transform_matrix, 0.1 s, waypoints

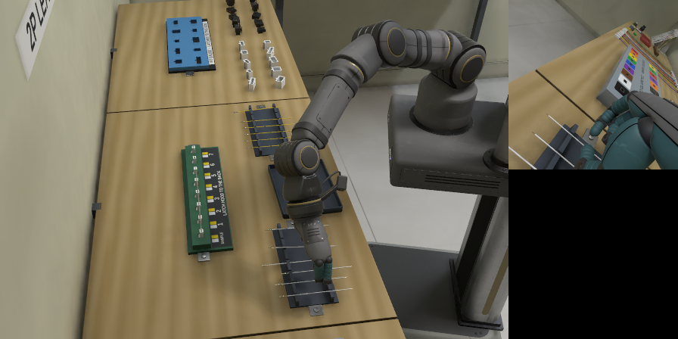R 312 523 847, -11 -3 -99, -28 96 0, 6, tips 14 26 90, 15 52 92, 6 37 62. Base. Camera 323 1222 1647, 12 -77 -63, -99 -16 0
matrix: -0.954 -0.278 -0.111 0.312 -0.276 0.961 -0.033 0.523 0.116 -0.001 -0.993 0.847; gripper: 0.006; thumb: 0.014 0.026 0.090; index: 0.015 0.052 0.092; middle: 0.006 0.037 0.062
base: 0.000 0.000 0.000

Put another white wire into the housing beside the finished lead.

matrix: -0.955 -0.277 -0.111 0.313 -0.274 0.961 -0.035 0.515 0.117 -0.003 -0.993 0.827; thumb: 0.014 0.027 0.090; middle: 0.006 0.037 0.060
